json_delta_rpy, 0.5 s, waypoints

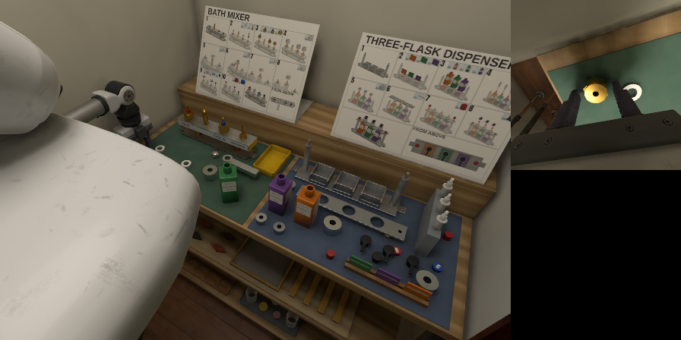R 642 369 26, 1 0 -100, 98 -18 1, 53. Camera 97 -315 676, 66 30 -69, 40 -91 -1

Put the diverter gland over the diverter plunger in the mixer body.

{"arm": {"position": {"x": -0.1, "y": -0.3, "z": -2.3}, "rotation": {"roll": 0.0, "pitch": 0.0, "yaw": -0.5}, "grip": 0.21}}
